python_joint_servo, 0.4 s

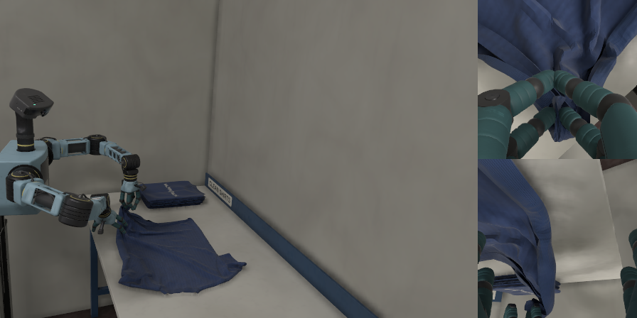R joints 89 51 -110 130 -112 37 101, 373 -16 906, 16 60 -79, -97 26 0, 112, tips 18 -66 131, 19 66 131, -19 66 131, -19 -67 131. L joints 89 36 -91 101 -91 89 -71, 466 111 947, 0 1 -100, -72 -69 -1, 0, tips 19 2 131, 19 -7 132, -19 -8 133, -19 8 133. Torso joints 692. Base. Camera 368 -1792 1750, 30 92 -27, 96 -28 9
right.servo_j([1.549, 0.885, -1.916, 2.275, -1.952, 0.648, 1.764])
right.gripper.move(0.112)
right.move_thumb(0.018, -0.066, 0.131)
right.move_index(0.019, 0.066, 0.131)
right.move_middle(-0.019, 0.066, 0.131)
right.move_ring(-0.019, -0.067, 0.131)
left.servo_j([1.562, 0.623, -1.593, 1.762, -1.591, 1.550, -1.235])
left.gripper.move(0.000)
left.move_thumb(0.019, 0.002, 0.131)
left.move_index(0.019, -0.007, 0.132)
left.move_middle(-0.019, -0.008, 0.133)
left.move_ring(-0.019, 0.008, 0.133)
torso.move(0.692)
base.move(0.000, 0.000, 0.000)

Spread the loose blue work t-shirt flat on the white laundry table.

right.servo_j([1.549, 0.885, -1.916, 2.275, -1.953, 0.648, 1.765])
right.move_middle(-0.019, 0.065, 0.131)
left.servo_j([1.560, 0.627, -1.587, 1.796, -1.585, 1.551, -1.497])
left.move_thumb(0.019, -0.025, 0.113)
left.move_index(0.019, 0.033, 0.102)
left.move_middle(-0.019, 0.033, 0.102)
left.move_ring(-0.019, -0.033, 0.102)
